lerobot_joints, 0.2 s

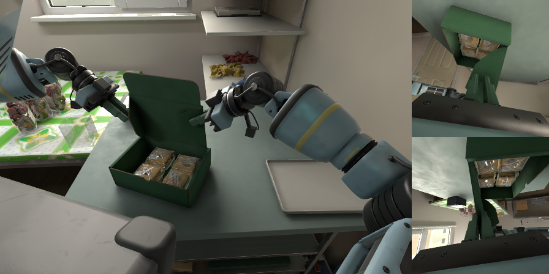R joints 117 40 -79 94 -60 53 -49, 566 -50 195, 12 81 -57, -98 1 -20, 7. L joints 125 52 -90 93 -45 64 -57, 538 158 188, 0 -77 -64, 100 -1 1, 13. Torso joints 401. Base. Camera 115 -225 503, 76 24 -61, 30 -95 -1
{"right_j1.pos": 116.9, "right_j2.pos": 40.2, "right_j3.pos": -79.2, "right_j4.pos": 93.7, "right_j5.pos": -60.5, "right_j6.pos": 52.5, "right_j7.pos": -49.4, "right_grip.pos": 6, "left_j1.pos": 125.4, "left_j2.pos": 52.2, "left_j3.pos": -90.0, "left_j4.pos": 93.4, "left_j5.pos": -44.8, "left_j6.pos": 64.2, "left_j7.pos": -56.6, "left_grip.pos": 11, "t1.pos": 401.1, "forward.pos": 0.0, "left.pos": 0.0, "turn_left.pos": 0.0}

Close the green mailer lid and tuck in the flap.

{"right_j1.pos": 116.1, "right_j2.pos": 44.0, "right_j3.pos": -80.7, "right_j4.pos": 103.0, "right_j5.pos": -68.2, "right_j6.pos": 44.4, "right_j7.pos": -48.7, "right_grip.pos": 0, "left_j1.pos": 124.6, "left_j2.pos": 54.4, "left_j3.pos": -91.0, "left_j4.pos": 97.5, "left_j5.pos": -45.4, "left_j6.pos": 61.9, "left_j7.pos": -56.2, "left_grip.pos": 11, "t1.pos": 403.5, "forward.pos": 0.0, "left.pos": 0.0, "turn_left.pos": 0.0}
